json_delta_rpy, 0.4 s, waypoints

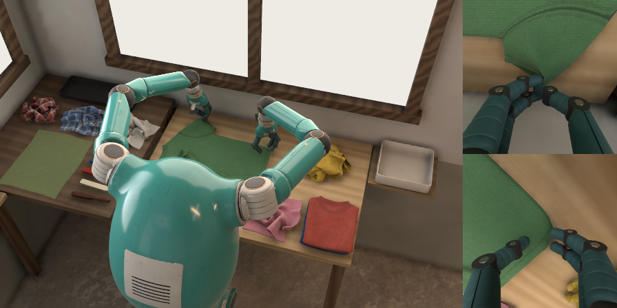R 563 -135 790, 0 1 -100, 71 -71 0, 29, tips 0 -24 145, 12 23 147, -12 23 147. L 657 162 808, 19 -9 -98, 1 100 -9, 0, tips 0 -1 141, 12 -5 146, -12 0 144. Base. Camera -854 -470 2407, 63 21 -75, 30 -95 -2

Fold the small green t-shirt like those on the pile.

{"right": {"position": {"x": -1.7, "y": 5.5, "z": -14.9}, "thumb": {"thumb_x": 0.0, "thumb_y": -0.1, "thumb_z": 0.0}, "index": {"index_x": 0.0, "index_y": 0.3, "index_z": -0.1}, "middle": {"middle_x": 0.0, "middle_y": 0.3, "middle_z": -0.1}}, "left": {"thumb": {"thumb_x": 0.0, "thumb_y": -12.7, "thumb_z": -7.4}, "index": {"index_x": 0.0, "index_y": 15.2, "index_z": -8.2}, "middle": {"middle_x": 0.0, "middle_y": 11.8, "middle_z": -6.1}}, "base": {"forward": -0.2, "left": 0.0, "turn_left": 0.0}}
